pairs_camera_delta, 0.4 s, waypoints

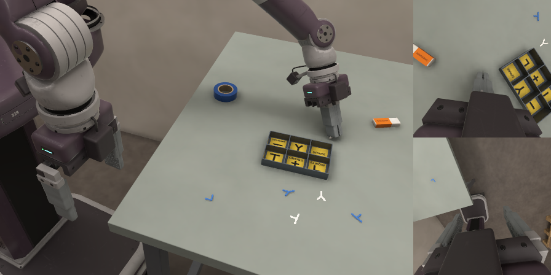R -163 65 564, -1 73 68, -45 60 -66, 94. L 295 -16 925, 26 93 26, -86 34 -38, 3. Camera 632, 1 -73 -68

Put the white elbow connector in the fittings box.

R: position x=+0 y=+0 z=+0 | L: position x=+0 y=-7 z=-7 rotation rx=+0.1 ry=-0.1 rz=+0.1 grip=-3
